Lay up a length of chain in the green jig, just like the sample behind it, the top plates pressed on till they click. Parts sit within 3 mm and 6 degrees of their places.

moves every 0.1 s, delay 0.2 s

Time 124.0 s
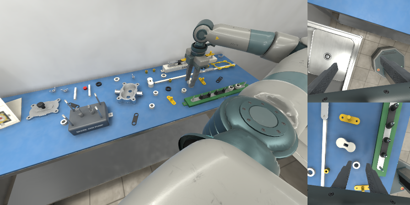C549 R548617386501600500532499405042e623551346 L346558220500600500572500570128e378496141 E456549

hold
R500502499
hold
hold
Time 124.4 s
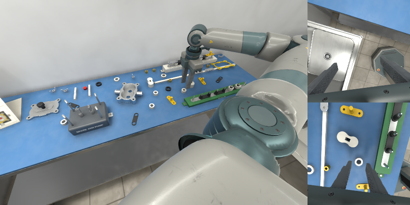C549 R546619386501600500532500405042e621551347 L346558220500600500572500570128e378496141 E456549

hold
R501503499
R501508498
R501515498
R501519499
R501521499
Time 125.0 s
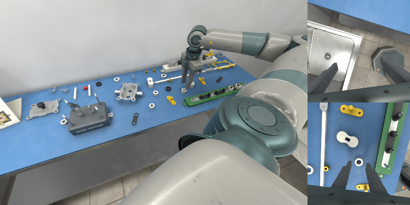C549 R546621386501600500532500405042e621551347 L346558220500600500572500570128e378496141 E456549

R501520499
R500515499
R500510499
R500505499
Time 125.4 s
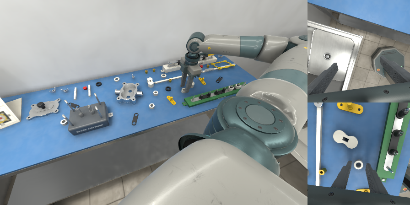C549 R547628386501600500532500405042e621551347 L346558220500600500572500570128e378496141 E456549

hold
hold
hold
R501499499500500500460
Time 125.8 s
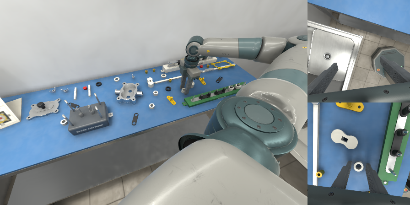C549 R546630386501600500532500405042e621551348 L346558220500600500572500570128e378496141 E456549

R501499499500500500460
R501499499500500500460
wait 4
R500496499
R500491499
R502478499
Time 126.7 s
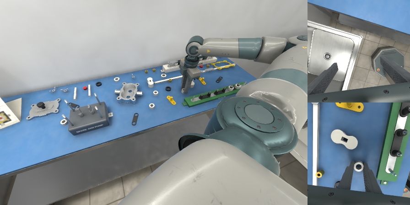C549 R547630386501600500532499405026e621551347 L346558220500600500572500570128e378496141 E456549

R508466499
R526458497
R545458496
R565467494
